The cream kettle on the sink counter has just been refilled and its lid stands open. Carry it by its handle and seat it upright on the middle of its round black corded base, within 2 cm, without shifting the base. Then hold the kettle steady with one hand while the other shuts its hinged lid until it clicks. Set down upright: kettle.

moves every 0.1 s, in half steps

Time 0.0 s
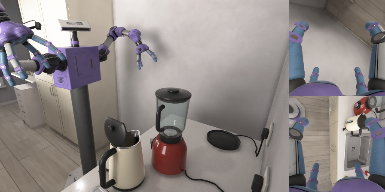C519 R394528412543590506518499402195t500390679i609500679m500609679r391500679 L509555636543590495430530436195t500610679i610500679m500390679r390500679

hold
Rt500509504i495500502m500495502r505500502
Rt500544512i477502509m500477509r523501509
Rt500583508i450504512m499450512r550502512
Rt500607487i440505509m499440509r560503509
Rt500590472i445503502m499445502r555503502
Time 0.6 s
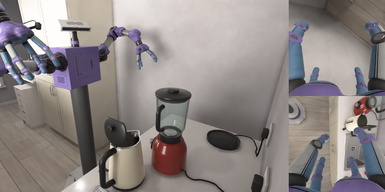C519 R394528412543590506518498402073t500474688i567504691m499567691r433502691 L509555636543590495430530436195t500610679i610500679m500390679r390500679

Rt500550475i468502499m500468499r532502499
Rt500518488i491501500m500492500r509501500
Rt500506496i499500499m500499499r501500499
Rt500496503i494498490m500494490r506498490
Rt500488508i490496469m501490469r510497469
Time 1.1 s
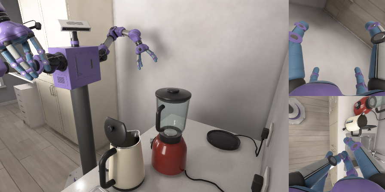C519 R394528412543590506518499402000t500524664i534505688m499535688r466503688 L509555636543590495430530436195t500610679i610500679m500390679r390500679

Rt500482512i498495449m501498449r502497449
Rt500486509i506497455m501501457r494498455
Rm501500471
Rt500491504i505500495m500504489r495500495
Ri503500497m500504495r497500497
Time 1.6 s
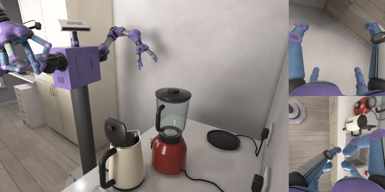C519 R394528412543590506518499402008t500505676i533500634m500532635r467500634 L509555636543590495430530436195t500610679i610500679m500390679r390500679

Rt500494503i499500499r501500499
Rt500488504i494500502r506500502
Rt500488504i494500502r506500502
Rt500488504i494500502r506500502
Rt500491501i494500502r506500502
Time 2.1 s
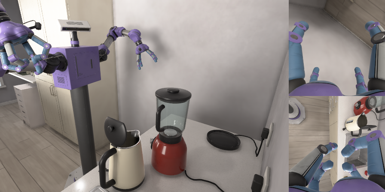C519 R394528412543590506518499402027t500488682i528500636m500534633r472500636 L509555636543590495430530436195t500610679i610500679m500390679r390500679

Rt500491501i494500502r506500502
Rt500490501i494500501r506500501
Rt500490501i494500501r506500501
Rt500490501i494500501r506500501
Rt500490500i494500501r506500501
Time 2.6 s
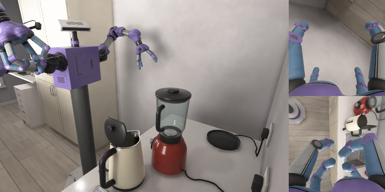C519 R394528412543590506518499402042t500473684i519500639m500534633r481500639 L509555636543590495430530436195t500610679i610500679m500390679r390500679

Rt500489500i494500501r506500501
Rt500486501i496500502r504500502
Rt500484502i498500503r502500503
Rt500482502i500500504r500500504
R501506496506508500500t500482501i501500504r499500504
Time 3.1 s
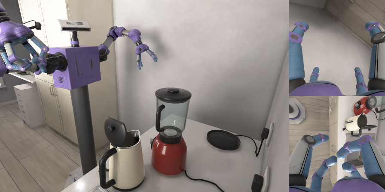C519 R394528412543590506518499402064t500451686i513500642m500534633r487500642 L509555636543590495430530436195t500610679i610500679m500390679r390500679

R506514493516520501500t500483500i501500504r499500504
R510522488525530501500t500483499i501500504r499500504
R510526486530534502500t500483498i501500504r499500504
R510526486532536503500t500483497i501500504r499500504
R513526485532538503500t500483496i501500504r499500504
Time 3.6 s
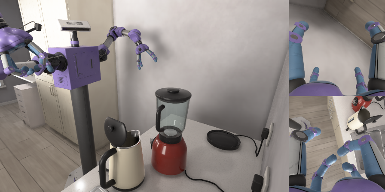C519 R396533410545588516492521403092t500422684i515500649m500534633r485500649 L509555636543590495430530436195t500610679i610500679m500390679r390500679

R515528485532538503500t500483496i501500504r499500504
R515530483534540505500t500486496i502500504r498500504
R516534480540546507500i502500504r498500504
R519538476546552507500t500494499i502500504r498500504
R520540474550554508500t500496500i502500504r498500504
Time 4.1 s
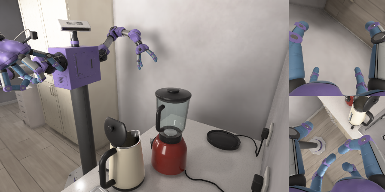C519 R401542405549583527454551427112t500402679i518500655m500534633r482500655 L509555636543590495430530436195t500610679i610500679m500390679r390500679

R520538474549554510500t500497500i502500504r498500504
R524540474551552510500i502500504r498500504
R524540474551552510500i502499504r498500504
R522538473551552512500i502499504r498500504
R522538473552552515500i503500504r497500504
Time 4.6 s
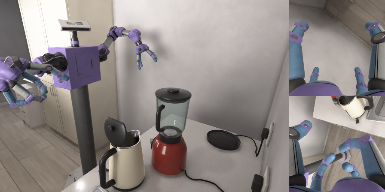C519 R406552399558572539426566487115t500400679i521500662m500534633r479500662 L509555636543590495430530436195t500610679i610500679m500390679r390500679

R525538472554550515500i503500504r497500504
R525538472554550515500i503500504r497500504
R525538472552550515500i503500504r497500504
R525538470554550515500i503500504r497500504
R527538470554548515500i503500504r497500504
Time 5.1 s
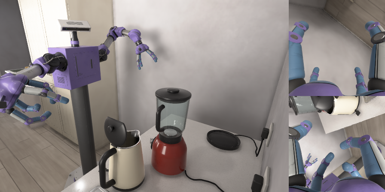C519 R413561392568560543427546552115t500400679i526500668m500534633r474500668 L509555636543590495430530436195t500610679i610500679m500390679r390500679

R529538471555548518500i503500504r497500504
R527538470555546518500i503500504r497500504
R528536468556546516500i504500504r496500504
R530536469555546518500i504500503r496500503
R532538469557546518500i504500503r496500503
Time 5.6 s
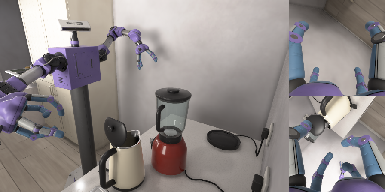C519 R421571384577549540455498589115t500400679i532500675m500534633r468500675 L509555636543590495430530436195t500610679i610500679m500390679r390500679

R532536469557546518500i504500503r496500503
R533538470557546518500i504500503r496500503
R535538471557544518500
R537538471557544518500
R539538472557544518500i501500501r499500501
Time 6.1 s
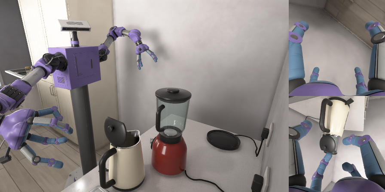C519 R430581376584543532497445583115t500400679i536500678m500534633r464500678 L509555636543590495430530436195t500610679i610500679m500390679r390500679

R541538474555546518500
R544538475555546518500
R546538478553544517500
R547536482549540516500
R544532485543538516500
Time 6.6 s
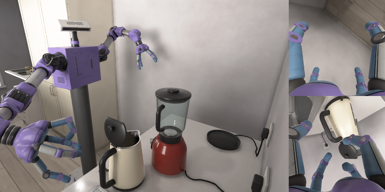C519 R442591369588544519534415540115t500400679i537500679m500534633r463500679 L509555636543590495430530436195t500610679i610500679m500390679r390500679

R541526489535534514500
R538524492530530513500
R531520494522524510500
R524516496516518509500
R513508497509510505500
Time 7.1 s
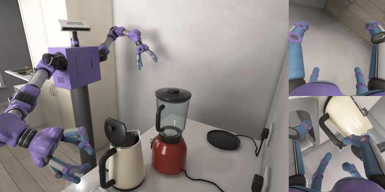C519 R451597367586549510549413507115t500400679i537500679m500534633r463500679 L509555636543590495430530436195t500610679i610500679m500390679r390500679

hold
hold
hold
R514508502
R529518502
R536522504
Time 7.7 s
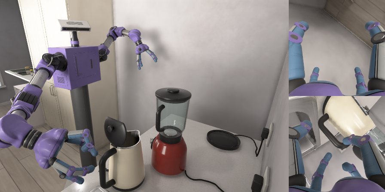C519 R454599367586550509549413505115t500400679i537500679m500534633r463500679 L509555636543590495430530436195t500610679i610500679m500390679r390500679

R536522504
R536522504
R538522505
R530518502
R524514503
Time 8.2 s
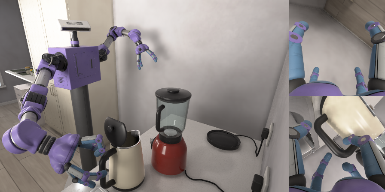C519 R464605368586550510549413506115t500400679i537500679m500534633r463500679 L509555636543590495430530436195t500610679i610500679m500390679r390500679

R513508499
hold
hold
hold
Ri493500501r507500501
hold
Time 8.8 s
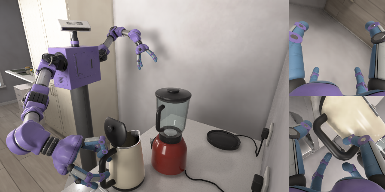C519 R465606368586550509549413506115t500400679i536500679m500534633r464500679 L509555636543590495430530436195t500610679i610500679m500390679r390500679

hold
Ri493500500r507500500
Ri493500500r507500500
Ri493500500r507500500
Ri493500500r507500500
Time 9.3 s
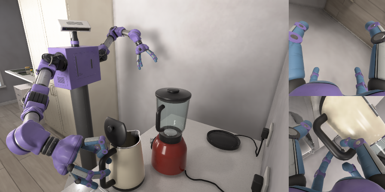C519 R465606368586550509549413506115t500400679i525500680m500534633r475500680 L509555636543590495430530436195t500610679i610500679m500390679r390500679

Ri492500499r508500499
hold
hold
R497500503
R493500504500498500500
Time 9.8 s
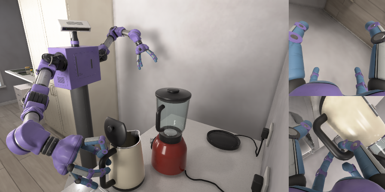C519 R465606368586550509549413506115t500400679i518500679m500534633r482500679 L509555636543590495430530436195t500610679i610500679m500390679r390500679

R488500505
R486500506500496500500
R483502510500494500500
R480500513500494500500r503498498
R477500516500494500500r505497496
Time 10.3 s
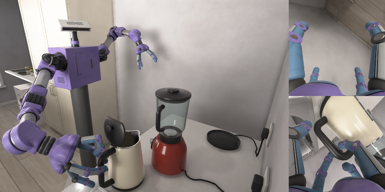C519 R461606370586550512549413508115t500400679i517500679m500534633r480501680 L509555636543590495430530436195t500610679i610500679m500390679r390500679

R476500518500492500500r506496496
R477500523502490501500r507496496
R477500523502490501500r507497497
R479500523500492500500r506500498
R481500524500492500500r503503500
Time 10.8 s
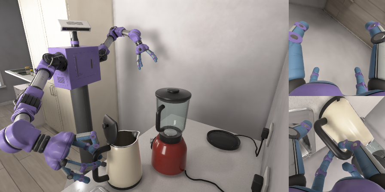C519 R455606376585550518549414511115t500400679i517500679m500534633r486497677 L509555636543590495430530436195t500610679i610500679m500390679r390500679

R483500524500492500500r500505502
R483500522500492500500r497506503
R486500521502492501500r496505502
R487498517502492501500r497501500
R489500518501494498500r497497499
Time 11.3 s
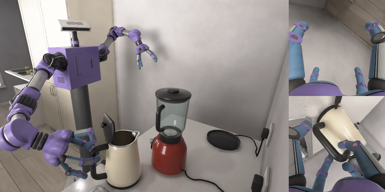C519 R451606382583550524548414514115t500400679i517500679m500534633r479505682 L509555636543590495430530436195t500610679i610500679m500390679r390500679

R491500516501494498500r499492499
R492500514500496500500r504490497
R495500511500496500500r511490494
Rr514493493
Rr512498494
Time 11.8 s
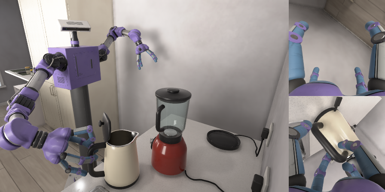C519 R450606385582550527547413516115t500400679i517500679m500534633r483494677 L509555636543590495430530436195t500610679i610500679m500390679r390500679

Rr510504497
Rr505510499
Rr501510502
Rr493511504
R498498499501498498500r492502504
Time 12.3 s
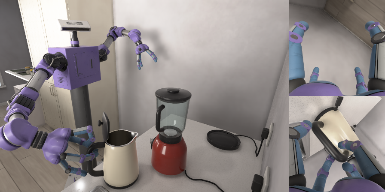C519 R450606385582550527547413516115t500400679i517500679m500534633r488505678 L509555636543590495430530436195t500610679i610500679m500390679r390500679

R497496497502498494500r495496501
R497494497504498493500r498493500
R495492496504496493500
R497492497502496494500
R497494495502496494500
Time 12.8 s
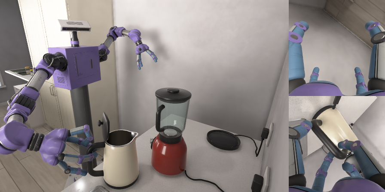C519 R449604384584545531542411515115t500400679i517500679m500534633r483500679 L509555636543590495430530436195t500610679i610500679m500390679r390500679

R497496497502496492500
R497496497502496492500
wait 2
R500500500
hold
Ri492500498r508500498
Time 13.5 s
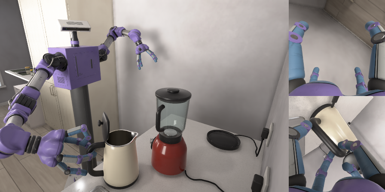C519 R448603384585540533538409515115t500400679i518500679m500534633r483500679 L509555636543590495430530436195t500610679i610500679m500390679r390500679

hold
Rr508500498
Ri492500497r509500497
Ri491500497r510499496
Rr512499494
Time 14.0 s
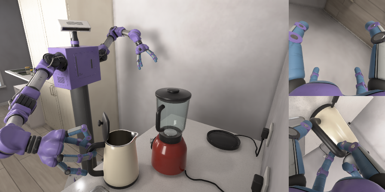C519 R448603384585541533538409515115t500400679i514500680m500534633r488500680 L509555636543590495430530436195t500610679i610500679m500390679r390500679

Rt500498500r514499492
Rt500494499
Rt500491498r514500492
hold
Rt500506501r504502497
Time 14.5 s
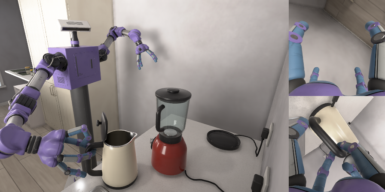C519 R448603384585541533538409515124t500391677i513499680m500534633r495498676 L509555636543590495430530436195t500610679i610500679m500390679r390500679

Rr504504497
Rr503505497
Rr504505496
Rt500502501r505505496
R500494500r507503496
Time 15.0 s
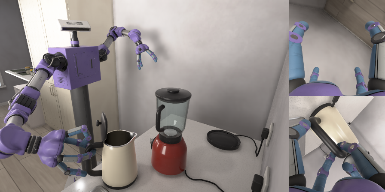C519 R448603384585541533538409515119t500396678i512500680m500534633r493502676 L509555636543590495430530436195t500610679i610500679m500390679r390500679

R500492500
hold
hold
R498496499
hold
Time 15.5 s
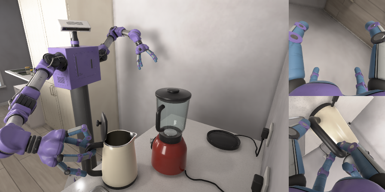C519 R448603384585541533538409515120t500395678i512498680m500534633r493501676 L509555636543590495430530436195t500610679i610500679m500390679r390500679

R498496499502500501500
R498496499504502501500
R498496499506502502500
R498496501506502502500
R499496502506502502500
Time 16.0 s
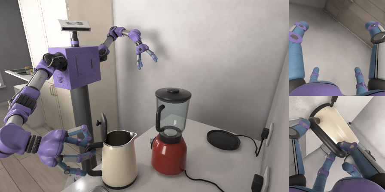C519 R448603384585541533540409512120t500395678i513498680m500534633r494501676 L509555636543590495430530436195t500610679i610500679m500390679r390500679

hold
hold
Rt500516502i491502495r508498494
Rt500522504i487503493r511497492
Rr513496491
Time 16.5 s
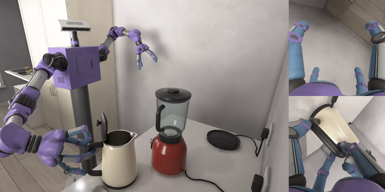C519 R448603384584542533541409512116t500398678i512500680m500534633r494501676 L509555636543590495430530436195t500610679i610500679m500390679r390500679

Rt500518504i487502492r513495491
R500494500i487500492
Rt500516503r513495491
Ri487500493
hold
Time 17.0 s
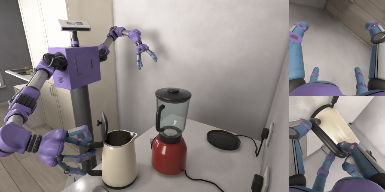C519 R448603384584543533541410512116t500399679i512500680m500534633r494499675 L509555636543590495430530436195t500610679i610500679m500390679r390500679

hold
R498490499505500491500
R498484499505500489500
R498478499506500487500
R498474501506500485500
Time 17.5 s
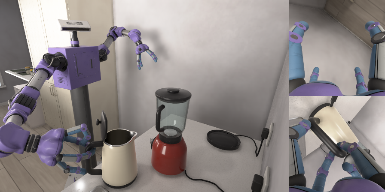C519 R448601384586540533538408511118t500397678i512499680m500534633r494497676 L509555636543590495430530436195t500610679i610500679m500390679r390500679

R496476499506500485500r510505493
R492474498506500487500r513507491
R492472498506500487500r513508491
R494474498506500485500r513508491
R498486499506500485500i487499492
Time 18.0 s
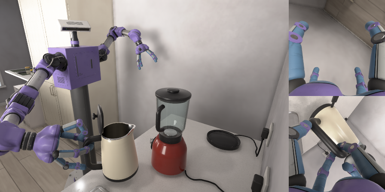C519 R447596383588534534533406508115t500400678i512501680m500534633r493501676 L509555636543590495430530436195t500610679i610500679m500390679r390500679

hold
hold
hold
R499494502505500489500
hold
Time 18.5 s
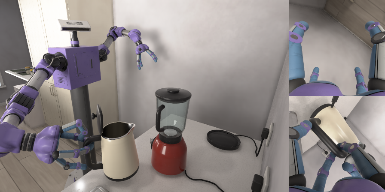C519 R447596383588532534532406507115t500400678i512501680m500534633r493502676 L509555636543590495430530436195t500610679i610500679m500390679r390500679

R500492508503498488500 L503502497496500501500
R504490524503494490500 L509504490489498503500
R507488541502490492500 L513508483482498505500
R509490555502488492500 L517512478475498507500
R512488568500486492500 L520514472471496508500
